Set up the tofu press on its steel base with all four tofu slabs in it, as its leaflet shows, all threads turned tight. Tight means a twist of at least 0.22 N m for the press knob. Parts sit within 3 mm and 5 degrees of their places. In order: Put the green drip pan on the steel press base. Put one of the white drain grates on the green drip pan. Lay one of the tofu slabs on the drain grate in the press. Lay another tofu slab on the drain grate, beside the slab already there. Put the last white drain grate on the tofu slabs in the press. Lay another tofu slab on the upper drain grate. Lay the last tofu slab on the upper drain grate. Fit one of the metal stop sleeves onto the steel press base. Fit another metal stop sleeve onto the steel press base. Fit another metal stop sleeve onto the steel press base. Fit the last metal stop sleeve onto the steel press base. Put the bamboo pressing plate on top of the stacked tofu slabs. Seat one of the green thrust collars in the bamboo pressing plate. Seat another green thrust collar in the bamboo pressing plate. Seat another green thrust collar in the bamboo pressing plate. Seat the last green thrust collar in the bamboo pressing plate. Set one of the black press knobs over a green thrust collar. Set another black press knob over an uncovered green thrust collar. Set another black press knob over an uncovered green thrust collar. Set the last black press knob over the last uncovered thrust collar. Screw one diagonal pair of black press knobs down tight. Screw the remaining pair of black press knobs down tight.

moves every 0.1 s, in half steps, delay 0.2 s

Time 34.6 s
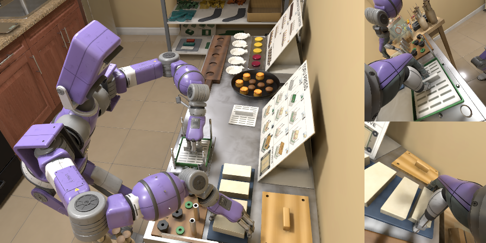C540 R517722390500600500594500467096t514485622i521605624m504608625r488608621e427661363 L490719472498600500517500599010t515467625i524442626m506441625r490457556e469676563

Ri500503499m500494500r500495500 L505446515500494500500t500508500i500491500m500491500r500501505
Ri500503499m500495500r500496500 L513428537500488500500t500513500i500487500m500486500r500500504
Rt500503501m500499500r500498500 L523426563500480500500t500509500r500500503
Rt500508502i500498500m500499500r500501500 L529430580500476500500r500500502e461466551
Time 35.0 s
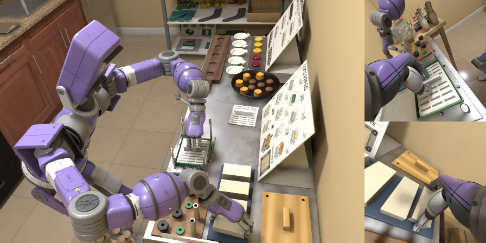C540 R517722390500600500594500467096t515485622i521607623m504601625r488601622e427661363 L490712474498600500514500599028t515475625i524432626m506432625r490460563e467672565

Rt500512503i500496501m500498500r500499500 L531432591500472500500
Rt500513504i500495502m500496501 L532444594501470498500
Rm500495501r500497501 L536454600501470498500
Rt499512503i500493503m500491501r500496501 L537472603502468501500
